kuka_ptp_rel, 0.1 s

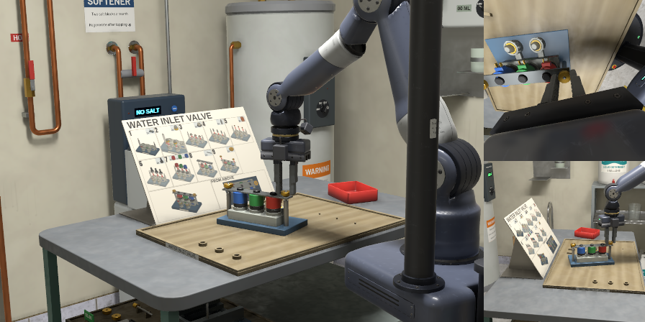R joints -22 28 95 0 56 70, 442 152 117, 0 0 -100, -75 -66 0, 24. Torso joints 544. Base. Camera -988 910 501, 90 -40 -19, -41 -91 -2

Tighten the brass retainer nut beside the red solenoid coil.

PTP_REL {A1 -0.02, A2 0.01, A3 -0.01, A4 -0.04, A5 0.02, A6 1.68}
GRIP(0.0)
